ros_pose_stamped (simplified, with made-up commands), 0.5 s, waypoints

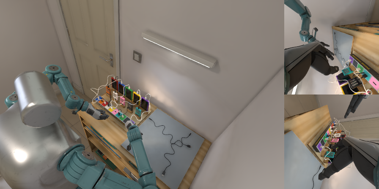R 455 -212 979, 60 -11 -79, 18 98 0, 71, tips 15 -12 123, 16 103 124, 6 44 74. L 387 -10 1023, 77 -14 -62, 18 98 0, 16, tips 15 -25 124, 15 -68 126, 7 -43 74. Base. Camera 9 -507 1843, 60 37 -71, 60 -80 9
right_pose: {position: {x: 0.4551, y: -0.2118, z: 0.9785}, orientation: {x: 0.085, y: 0.943, z: -0.028, w: 0.320}}
right_gripper: {position: 0.0710}
right_thumb: {thumb_x: 0.0148, thumb_y: -0.0124, thumb_z: 0.1227}
right_index: {index_x: 0.0155, index_y: 0.1035, index_z: 0.1245}
right_middle: {middle_x: 0.0061, middle_y: 0.0437, middle_z: 0.0743}
left_pose: {position: {x: 0.3866, y: -0.0096, z: 1.0234}, orientation: {x: 0.082, y: 0.896, z: -0.040, w: 0.436}}
left_gripper: {position: 0.0161}
left_thumb: {thumb_x: 0.0152, thumb_y: -0.0249, thumb_z: 0.1242}
left_index: {index_x: 0.0153, index_y: -0.0685, index_z: 0.1256}
left_middle: {middle_x: 0.0067, middle_y: -0.0434, middle_z: 0.0740}
base: {forward: 0.0000, left: 0.0000, turn_left: 0.000}

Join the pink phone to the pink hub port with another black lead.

right_pose: {position: {x: 0.4395, y: -0.2151, z: 0.9785}, orientation: {x: 0.124, y: 0.940, z: -0.040, w: 0.316}}
right_gripper: {position: 0.0711}
right_thumb: {thumb_x: 0.0148, thumb_y: -0.0126, thumb_z: 0.1227}
right_index: {index_x: 0.0155, index_y: 0.1055, index_z: 0.1242}
right_middle: {middle_x: 0.0063, middle_y: 0.0436, middle_z: 0.0741}
left_pose: {position: {x: 0.3866, y: -0.0097, z: 1.0234}, orientation: {x: 0.082, y: 0.896, z: -0.040, w: 0.436}}
left_gripper: {position: 0.0164}
left_thumb: {thumb_x: 0.0155, thumb_y: -0.0252, thumb_z: 0.1242}
left_index: {index_x: 0.0153, index_y: -0.0687, index_z: 0.1256}
left_middle: {middle_x: 0.0066, middle_y: -0.0434, middle_z: 0.0733}
base: {forward: -0.0006, left: -0.0305, turn_left: 0.079}
